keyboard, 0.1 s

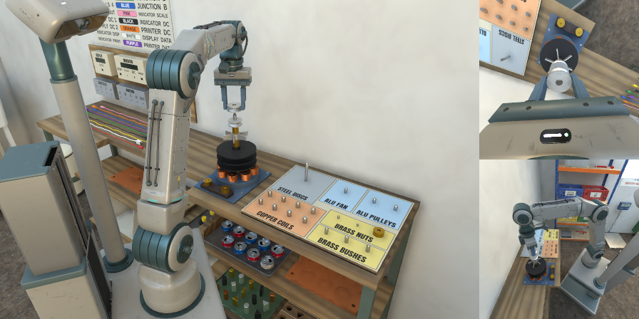R -32 388 1046, 0 100 0, -98 0 18, 47. Base. Camera 668, -2 49 87, 100 4 0

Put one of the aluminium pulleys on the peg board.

> d7 r6 s4 x13
